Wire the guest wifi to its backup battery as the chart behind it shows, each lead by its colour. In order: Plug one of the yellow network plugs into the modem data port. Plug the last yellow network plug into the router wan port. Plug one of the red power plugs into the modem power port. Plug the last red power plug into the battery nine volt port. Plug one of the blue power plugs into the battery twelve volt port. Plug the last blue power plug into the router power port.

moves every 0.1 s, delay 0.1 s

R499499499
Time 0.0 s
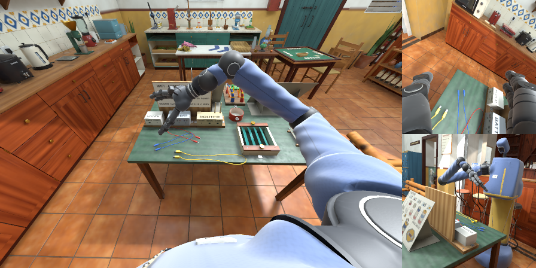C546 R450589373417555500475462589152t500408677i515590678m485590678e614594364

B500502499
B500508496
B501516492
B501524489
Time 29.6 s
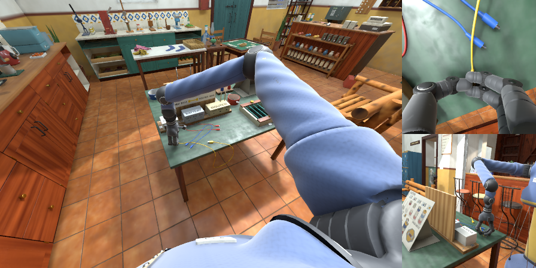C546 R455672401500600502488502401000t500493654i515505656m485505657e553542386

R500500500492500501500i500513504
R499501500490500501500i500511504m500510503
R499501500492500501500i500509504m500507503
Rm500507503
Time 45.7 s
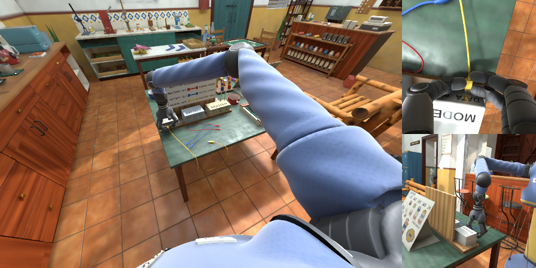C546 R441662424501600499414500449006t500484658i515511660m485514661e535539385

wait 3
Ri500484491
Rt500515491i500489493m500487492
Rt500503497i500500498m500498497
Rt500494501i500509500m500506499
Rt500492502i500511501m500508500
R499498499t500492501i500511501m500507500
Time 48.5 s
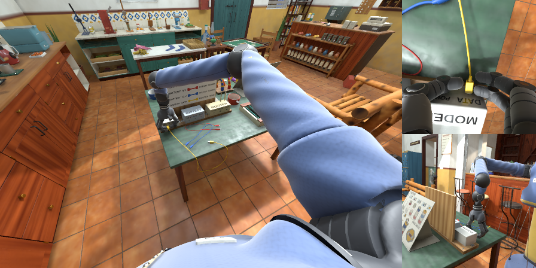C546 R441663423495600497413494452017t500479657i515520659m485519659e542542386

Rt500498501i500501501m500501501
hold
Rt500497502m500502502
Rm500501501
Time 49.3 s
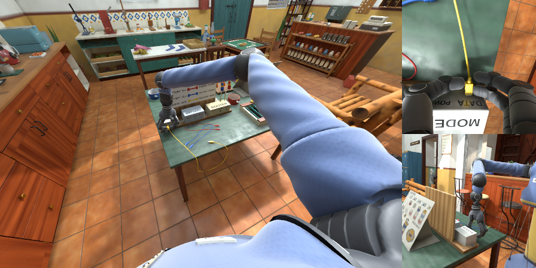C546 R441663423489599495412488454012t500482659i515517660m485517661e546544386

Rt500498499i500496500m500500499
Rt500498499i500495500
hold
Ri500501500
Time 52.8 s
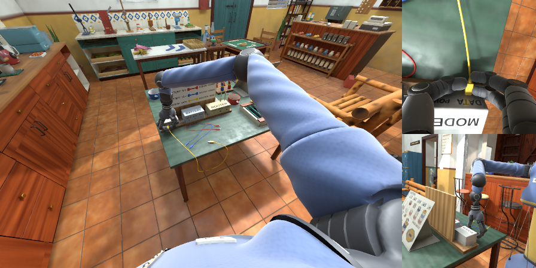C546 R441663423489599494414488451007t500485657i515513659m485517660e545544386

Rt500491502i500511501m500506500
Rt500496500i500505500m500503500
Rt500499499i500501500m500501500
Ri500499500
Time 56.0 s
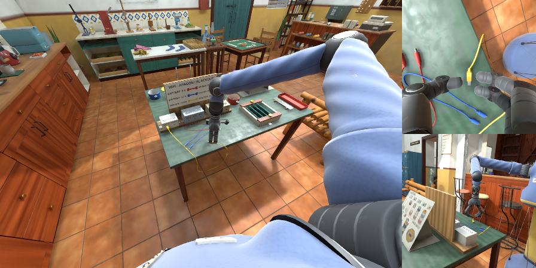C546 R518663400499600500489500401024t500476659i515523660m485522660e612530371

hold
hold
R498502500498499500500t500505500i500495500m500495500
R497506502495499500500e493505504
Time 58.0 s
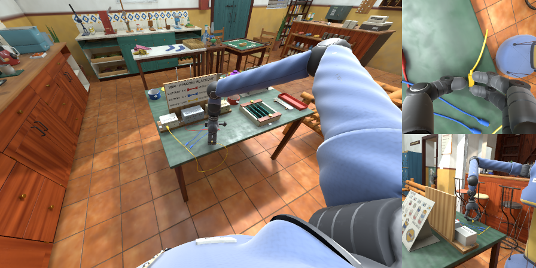C546 R517670401499599488491488401015t500481659i515519660m485519661e607534374

R499497499i500499500m500498500
Ri500497500
hold
hold
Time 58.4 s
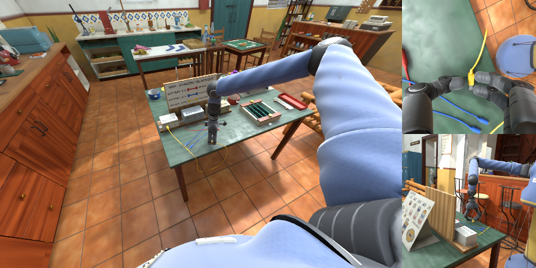C546 R517669401499599488491488401015t500480659i515518660m485518661e607534374

Rt500504500i500495500m500495500
hold
Rt500504500
Rt500501499i500498499m500498499
Rt500506496i500494497m500494497
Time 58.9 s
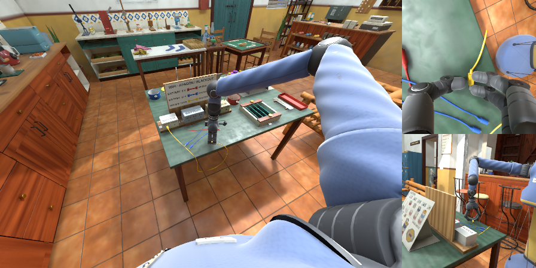C546 R517669401499599488491488401007t500484659i515514660m485514660e607534374

Rt500501499i500498499m500497499
Rt500505498i500495498m500495498
R499500499t500498502i500503501m500503501
Rt500498502m500503501
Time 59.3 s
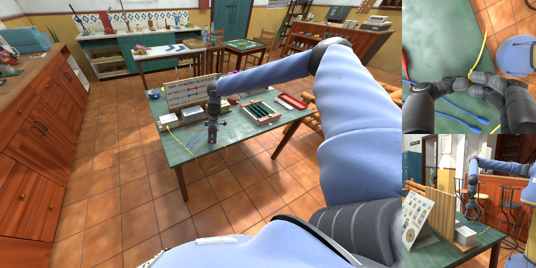C546 R516669401499599488491488401000t500488656i515510658m485510659e606534374

Ri500503502
R500499499
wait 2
R499499499
R499500499
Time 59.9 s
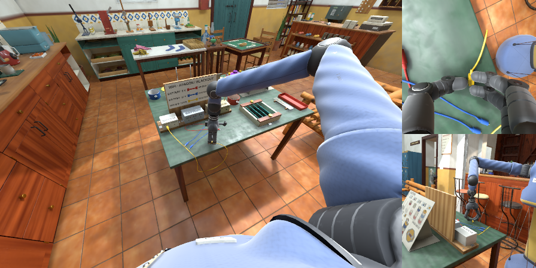C546 R517670401499599488491488401005t500486658i515513660m485513660e606534374

R499501499
R500501499
R500501499
hold
R499501499
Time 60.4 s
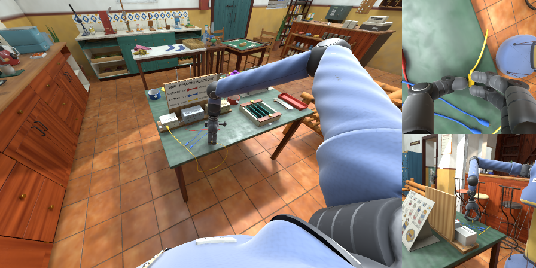C546 R516671402499599488491488401004t500486658i515512659m485512659e606535374

Ri500501501
Rm500501501
hold
R500501499499500500500m500501502
R500501497i500502502
R500501495499500500500
R499501494
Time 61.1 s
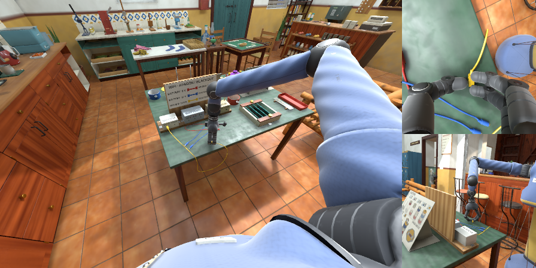C546 R517671401499599487491487401004t500485659i515512659m485512659e606535374

R499501493501500500500
R499502493502500500500m500503503
R500502494502500500500i500503503m500504503
R500502495
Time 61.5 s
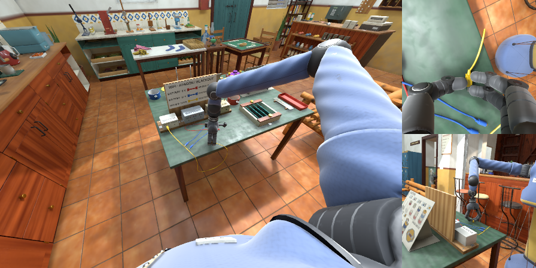C546 R516670399499599489491489401004t500485659i515512659m485511659e607535374

R500502495i500503503m500504503
R500502495m500503503
R499501495
R499500495m500499500
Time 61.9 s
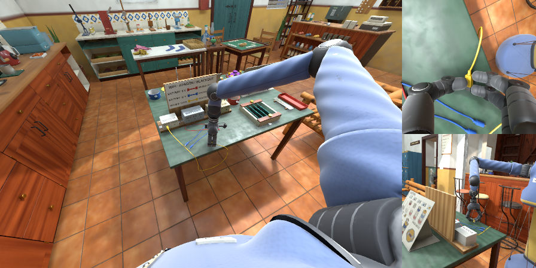C546 R516671398499599489491489401007t500486657i515515662m485516662e608535374

Rt500499502i500498498m500498498
R500500498m500497498
Rm500498498
Rt500498502i500499499
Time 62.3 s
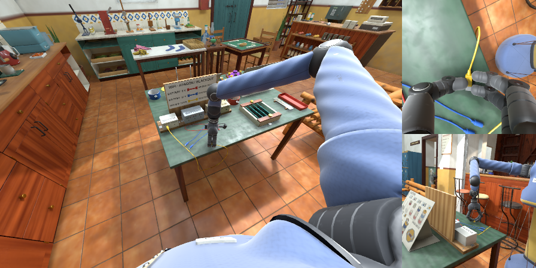C546 R516671397499599489491489401005t500487657i515514661m485514661e608536374

hold
R499500498498500500500t500498503m500498499
R498500497495500500500t500497503
R498501497494500500500
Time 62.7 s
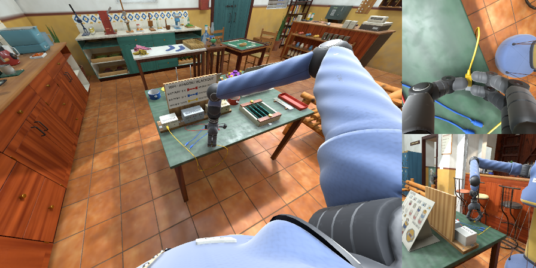C546 R516671397499599487491487401004t500487658i515514660m485514660e607536374

R499502496495500500500
R499502496496500500500t500497503
R499501496497500501500t500498503i500498500m500498500
R500501497498500500500t500503501i500495500m500495500
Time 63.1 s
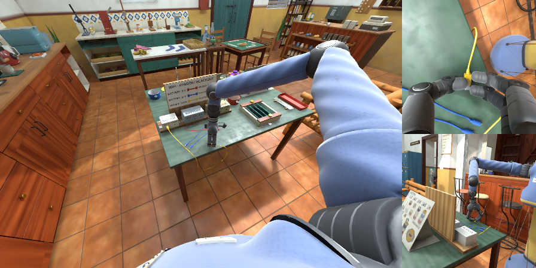C546 R516670396498598481491480402004t500486658i515513660m485512660e607537374

R500501497i500495500
R499501497500500500500t500504501i500495500m500496500
R499501498501500500500t500500501i500499500m500499500e500500500
R499500499503500500500t500504498i500495498m500495498e502498499
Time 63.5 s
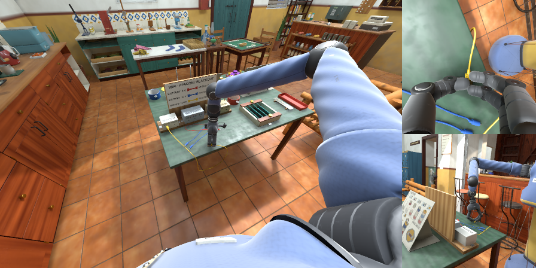C546 R516671395498598480491480402000t500491658i515508660m485508660e606536374

R499501500506500500500t500511493i500490494m500489494
R500501500508500499500t500517488i500485490m500484490
R500500500510500499500t500516489i500486491
R499499501511500499500t500513492i500488494m500489494
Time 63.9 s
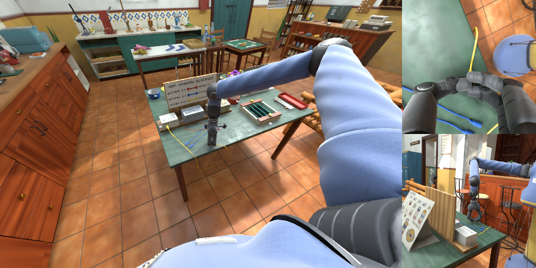C546 R516670396499599489491489401000t500495655i515503657m485503657e608534374

R499500501510500499500t500511493i500490495m500490495
R499500500507500500500t500508495i500493496m500493496
R500500499504500500500t500498500i500503500m500503500
R500500499500500500500t500489503i500512502m500512502
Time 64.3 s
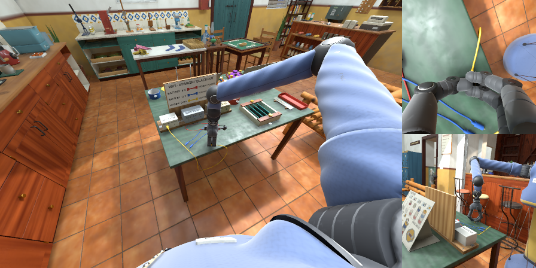C546 R516670397500600502491502400000t500495655i515503657m485503658e609534373

R500500499496500500500t500487503i500513502m500513502
R500500499493500500500i500512503m500512503
R500501500490500501500i500509503m500509503
R499501500492500501500i500507503m500507503
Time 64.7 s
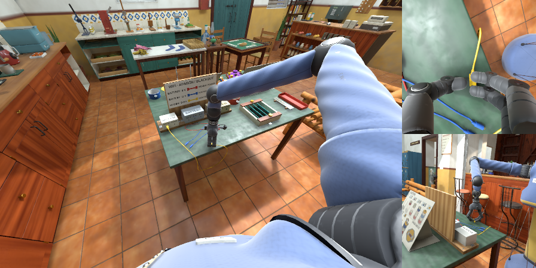C546 R516670397500600495491495401009t500483658i515514658m485514658e608535374

Ri500506503m500506503
Ri500505503m500505503
Rm500505503
R500501498
R501502498498498500500
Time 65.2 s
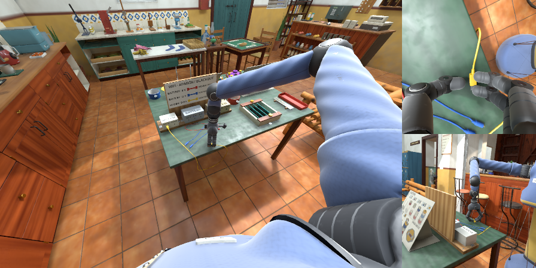C546 R516670397499599490491490401014t500481658i515518659m485518659e608535374

R503502498496494500500i500503503e496500502
R505503498497494500500
R506503497m500502502
R505504495501500500500
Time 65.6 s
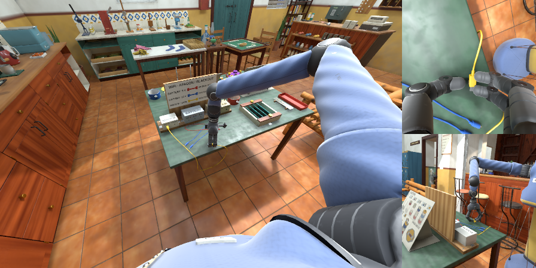C546 R517671397499599486497486401015t500481658i515519660m485519660e607535374

R503504494503500500500i500499500m500501502
R501504494505500499500i500497498m500502504
R501504494507500499500m500503505
R501505494507500499500m500504506
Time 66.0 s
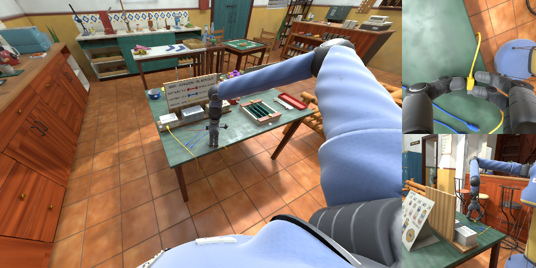C546 R518672396499600491497491400013t500481658i515519661m485515657e609535373

R501505495507500499500m500506507
R500505496505500500500i500499500m500508509
R500505498m500510510
Rm500512510
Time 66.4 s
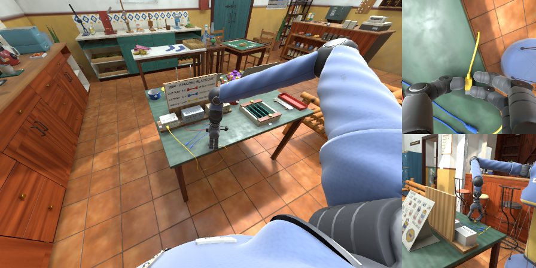C546 R518672395499600500497500400011t500481658i515518660m485512656e611535373

Rm500513511
Rm500514511
Rm500516512
Rm500517512
Rm500518512
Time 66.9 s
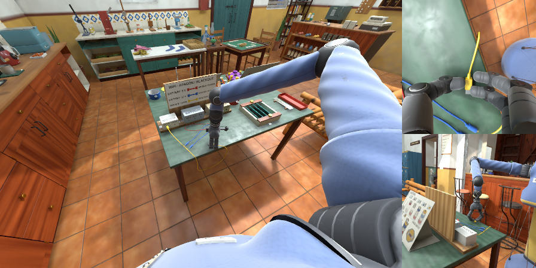C546 R518671395499600500497500400011t500482658i515517660m485513657e611535373

R501504498m500519512
Rm500519512
Rm500520512
hold
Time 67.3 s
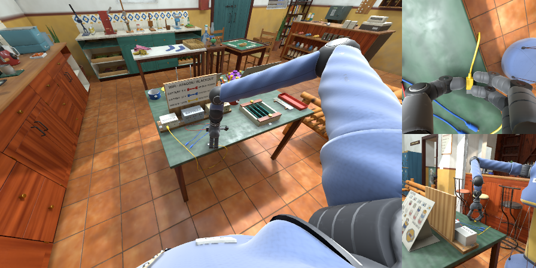C546 R518671395499600500497500400012t500482658i515517660m485515658e612534372

Rm500520512
Rm500519511
R499505499m500501500
R499505499m500495498
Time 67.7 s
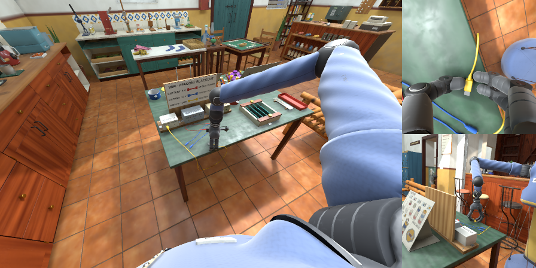C546 R518672395499600499497499400019t500482658i515517660m485528666e611535372

R499505498501500499500m500493497
Rm500492498
Rm500492498
Rm500494499
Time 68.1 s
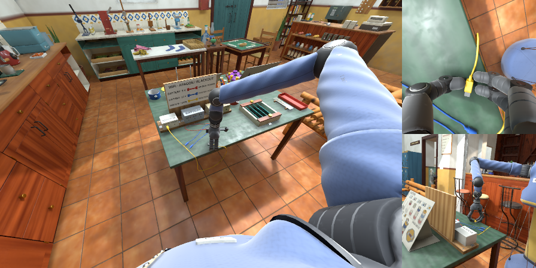C546 R518673395500600499497499400015t500481658i515517660m485521662e611536373

Rm500495499
Rt500504500i500495500m500493499
hold
Rt500499500i500495500m500500499
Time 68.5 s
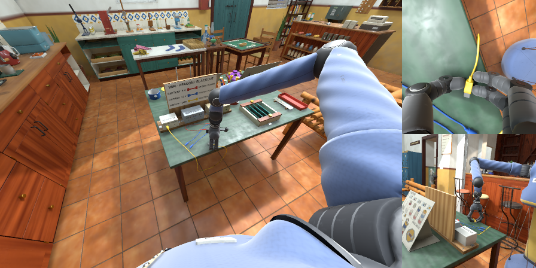C546 R518673395500600500497500400010t500482659i515516660m485515661e610536373

Rt500503498i500497498m500497498
Rt500511494i500491495m500490495
Rt500518489i500486491m500484492
Rt500519488i500484491m500483491
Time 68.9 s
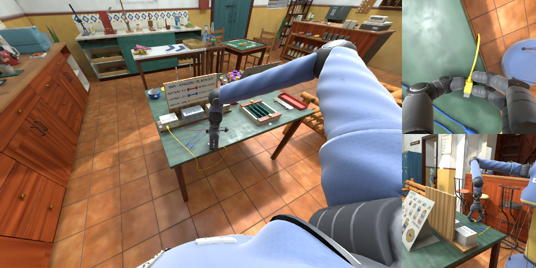C546 R518674394500600500497500400007t500484658i515514660m485514660e610536373

Ri500484491
hold
Rt500517490m500483490
hold
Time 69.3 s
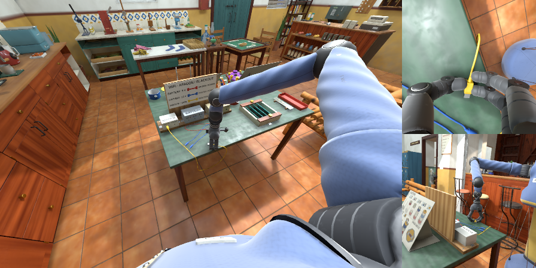C546 R518673394500600500497500400006t500485656i515513660m485514660e610536373

R499497499
R500494499
R500489499
R499484499
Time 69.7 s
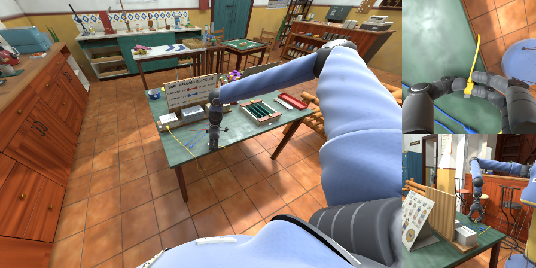C546 R518672394500600500497500400006t500485656i515513660m485514660e611534372

R499482499
R499489499
hold
hold
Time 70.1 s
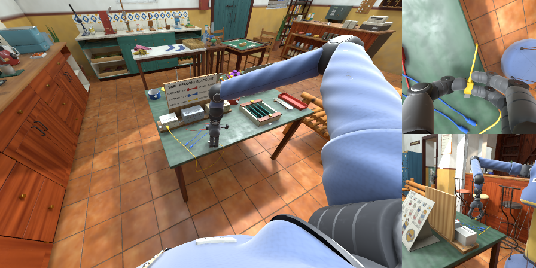C546 R518667394500600500497500400006t500485656i515513660m485514660e612532372

hold
hold
hold
hold
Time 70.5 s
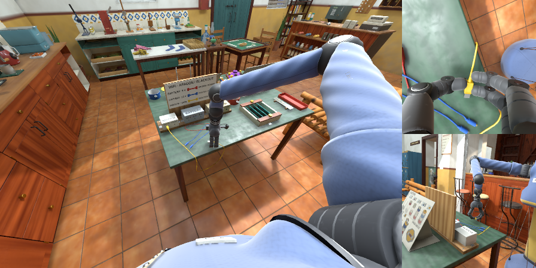C546 R518667394500600500497500400006t500485656i515513660m485514660e612532372

hold
hold
hold
hold
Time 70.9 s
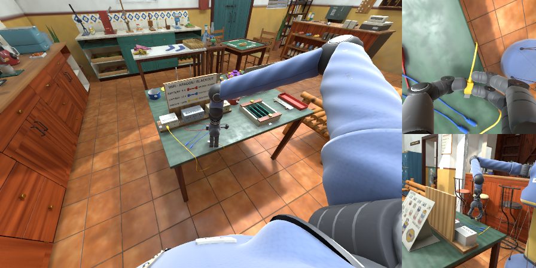C546 R518667394500600500497500400006t500485656i515513660m485514660e612532372

hold
hold
R503493503500502500500
R507487508500505500500
R514478516500510501500
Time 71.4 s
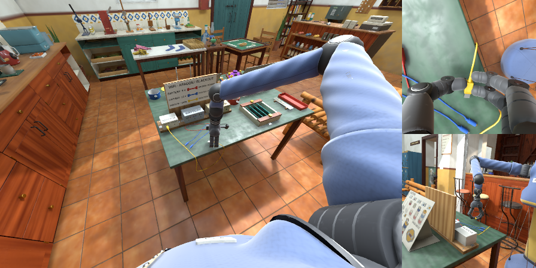C546 R519665396500600500495500400006t500485656i515513660m485514660e614531370

R520471522499515502500e521488487
R524472528499517502500
R526478532500517502500
R528487536499518501500
